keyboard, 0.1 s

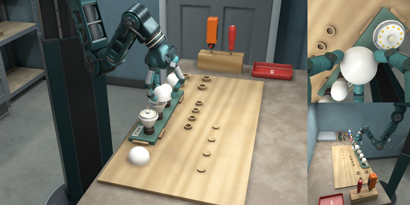R 11 507 1015, 0 100 -2, -98 1 21, 54, tips 0 -35 152, 30 18 152, -31 18 152. Base. Camera 642, -1 47 88, 100 3 0

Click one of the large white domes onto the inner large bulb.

> a4 f4 w9 x15 index 1 1 0
